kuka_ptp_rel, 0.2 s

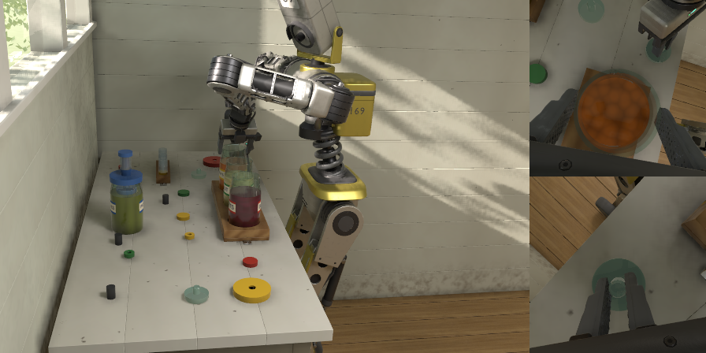R joints 62 85 -107 131 -107 61 -99, 193 -294 30, -21 15 -97, 55 83 0, 17. L joints 105 1 -113 119 -110 38 43, 262 -136 170, 4 -50 -87, -100 -7 0, 84. Torso joints 457. Base. Camera 518 1670 750, -19 -92 -34, -98 18 5

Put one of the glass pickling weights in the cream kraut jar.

R: PTP_REL {A1 1.61, A2 2.06, A3 1.90, A4 2.14, A5 2.40, A6 2.82, A7 -0.77}
R: GRIP(0.0)
L: PTP_REL {A1 -0.23, A2 -0.14, A3 -0.13, A4 -0.19, A5 -0.25, A6 -0.01, A7 0.04}
L: GRIP(103.4)
